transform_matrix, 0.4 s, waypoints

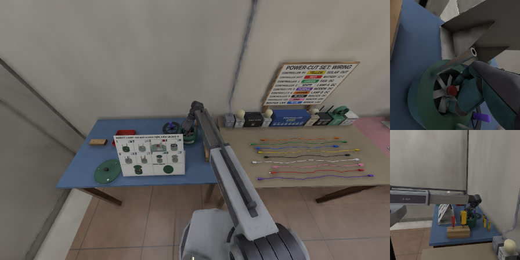R 648 424 86, 17 12 -98, -92 38 -12, 21, tips 15 20 122, 15 75 123, 7 36 86, -8 31 78, -19 33 70. Base. Camera 29 192 893, 62 17 -77, 27 -96 0
matrix: -0.360 -0.917 0.174 0.648 -0.916 0.382 0.122 0.424 -0.178 -0.115 -0.977 0.086; gripper: 0.021; thumb: 0.015 0.020 0.122; index: 0.015 0.075 0.123; middle: 0.007 0.036 0.086; ring: -0.008 0.031 0.078; little: -0.019 0.033 0.070
base: 0.000 0.000 0.000

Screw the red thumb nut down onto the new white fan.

matrix: -0.008 -0.995 0.104 0.648 -0.986 0.025 0.167 0.425 -0.169 -0.101 -0.980 0.086; gripper: 0.015; thumb: 0.015 0.024 0.122; index: 0.015 0.072 0.123; middle: 0.007 0.035 0.086; ring: -0.008 0.031 0.077; little: -0.018 0.033 0.070
